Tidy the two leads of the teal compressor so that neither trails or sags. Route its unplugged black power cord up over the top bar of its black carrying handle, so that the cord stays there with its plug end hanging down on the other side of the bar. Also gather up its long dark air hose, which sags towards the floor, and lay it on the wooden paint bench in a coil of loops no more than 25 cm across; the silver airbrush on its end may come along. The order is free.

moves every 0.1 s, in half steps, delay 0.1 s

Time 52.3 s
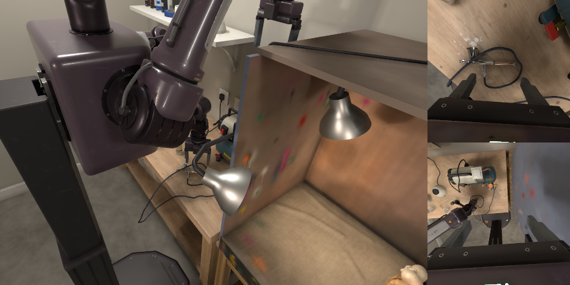C537 R546551431500600500561500421110e508491363 L494692462501600500600499497088e452566487

L498500501501402502500
L499500498500402500500
L498498497499402498500
L498498497500402500500
L499500498500400500500
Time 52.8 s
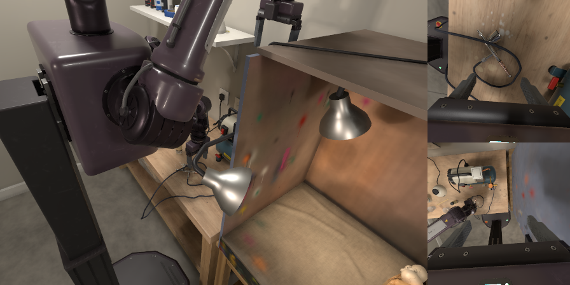C537 R546551431500600500561500421110e508491363 L494691462500600500554500584088e442576490

L499500498500400500500
L499498498500402500500
L499498498500402500500
L498500497500402500500
L499500496500400500500e491522494
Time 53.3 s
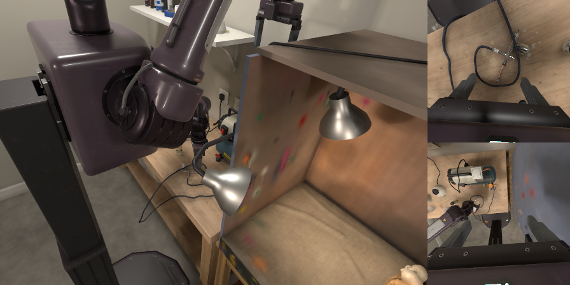C537 R546551431500600500561500421110e508491363 L494692462500600500463500593088e436584490

L499498498500400500500
L500498500500402500500
L499498498501402502500
L501498497500400500500
L499498496502400499500e495514493
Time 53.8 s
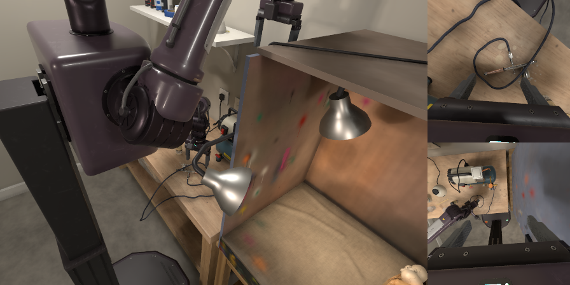C537 R546551431500600500561500421110e508491363 L494692462500600500403500524088e432590488

L498500497500402500500
L501498497500402500500
L497500499500400500500
L499498498500402500500
L499498498500402500500e496516491
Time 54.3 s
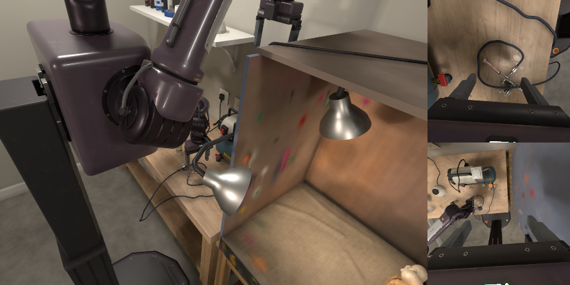C537 R546551431500600500561500421110e508491363 L494692462500600500424500435088e429595486

L501498497500402500500
L499500498500400500500
L499500498500400500500
L498498497500402500500
L499498496500402500500
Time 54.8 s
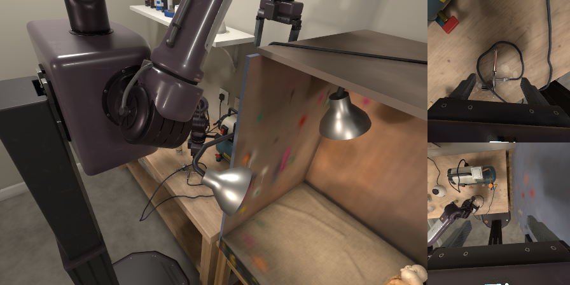C537 R546551431500600500561500421110e508491363 L494692462500600500499500400088e427600484

L499498498500402500500
L499498498500400500500e498516489
L499498498500400500500
L499498498500402500500
L498500497500404500500
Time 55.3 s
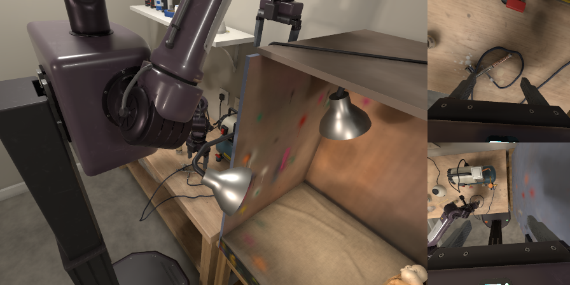C537 R546551431500600500561500421110e507491363 L494692462500600500586500449088e424606479

L501500497500422500500
L501498497500444500500
L499498498500470500500
hold
hold
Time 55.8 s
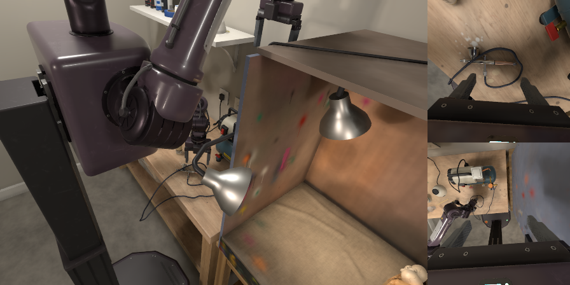C537 R546551431500600500561500421110e507491363 L494692462500600500600500491088e423609477

hold
hold
hold
L499496496
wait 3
L494508502502482499500e488520479
